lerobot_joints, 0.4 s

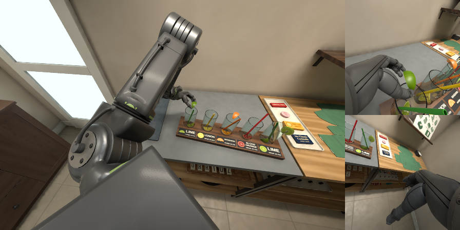R joints 35 121 -28 129 100 -48 28, 388 -390 1210, 0 0 -100, 100 0 0, 81, tips 13 -10 103, 18 89 104, 3 90 105, -11 90 102, -24 88 86. L joints 118 17 146 103 -65 -66 -85, 515 367 1022, 25 -71 -66, -91 -41 9, 43, tips 13 -10 105, 20 -69 106, 5 -62 105, -8 -35 51, -18 -34 47. Torso joints 817. Base. Head 50 48. Camera 104 60 1485, 43 51 -74, 76 -64 0
{"right_j1.pos": 34.7, "right_j2.pos": 121.3, "right_j3.pos": -28.0, "right_j4.pos": 128.8, "right_j5.pos": 100.2, "right_j6.pos": -48.3, "right_j7.pos": 27.5, "right_grip.pos": 100, "right_thumb_x.pos": 12.5, "right_thumb_y.pos": -10.4, "right_thumb_z.pos": 103.3, "right_index_x.pos": 17.7, "right_index_y.pos": 89.0, "right_index_z.pos": 104.3, "right_middle_x.pos": 3.3, "right_middle_y.pos": 89.6, "right_middle_z.pos": 105.3, "right_ring_x.pos": -10.5, "right_ring_y.pos": 89.9, "right_ring_z.pos": 102.2, "right_little_x.pos": -23.7, "right_little_y.pos": 87.8, "right_little_z.pos": 85.8, "left_j1.pos": 117.9, "left_j2.pos": 16.6, "left_j3.pos": 145.8, "left_j4.pos": 103.1, "left_j5.pos": -65.2, "left_j6.pos": -66.0, "left_j7.pos": -84.7, "left_grip.pos": 54, "left_thumb_x.pos": 13.3, "left_thumb_y.pos": -9.8, "left_thumb_z.pos": 104.9, "left_index_x.pos": 20.0, "left_index_y.pos": -69.4, "left_index_z.pos": 105.6, "left_middle_x.pos": 5.2, "left_middle_y.pos": -61.8, "left_middle_z.pos": 105.2, "left_ring_x.pos": -8.0, "left_ring_y.pos": -34.5, "left_ring_z.pos": 51.3, "left_little_x.pos": -18.0, "left_little_y.pos": -33.6, "left_little_z.pos": 46.5, "t1.pos": 816.7, "forward.pos": 0.0, "left.pos": 0.0, "turn_left.pos": 0.0, "pan.pos": 49.9, "tilt.pos": 48.1}

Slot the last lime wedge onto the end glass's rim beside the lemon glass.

{"right_j1.pos": 34.7, "right_j2.pos": 121.3, "right_j3.pos": -27.9, "right_j4.pos": 128.8, "right_j5.pos": 100.2, "right_j6.pos": -48.3, "right_j7.pos": 27.5, "right_grip.pos": 100, "right_thumb_x.pos": 12.5, "right_thumb_y.pos": -10.3, "right_thumb_z.pos": 103.3, "right_index_x.pos": 17.8, "right_index_y.pos": 89.0, "right_index_z.pos": 104.3, "right_middle_x.pos": 3.3, "right_middle_y.pos": 89.6, "right_middle_z.pos": 105.3, "right_ring_x.pos": -10.6, "right_ring_y.pos": 89.9, "right_ring_z.pos": 102.2, "right_little_x.pos": -23.7, "right_little_y.pos": 87.8, "right_little_z.pos": 85.8, "left_j1.pos": 117.2, "left_j2.pos": 16.8, "left_j3.pos": 146.1, "left_j4.pos": 102.9, "left_j5.pos": -64.4, "left_j6.pos": -66.2, "left_j7.pos": -85.7, "left_grip.pos": 35, "left_thumb_x.pos": 13.8, "left_thumb_y.pos": -13.4, "left_thumb_z.pos": 104.8, "left_index_x.pos": 19.8, "left_index_y.pos": -65.5, "left_index_z.pos": 105.2, "left_middle_x.pos": 5.3, "left_middle_y.pos": -61.8, "left_middle_z.pos": 105.3, "left_ring_x.pos": -8.1, "left_ring_y.pos": -34.1, "left_ring_z.pos": 51.8, "left_little_x.pos": -17.8, "left_little_y.pos": -33.2, "left_little_z.pos": 46.7, "t1.pos": 816.6, "forward.pos": -0.2, "left.pos": 0.2, "turn_left.pos": 0.0, "pan.pos": 49.8, "tilt.pos": 48.1}
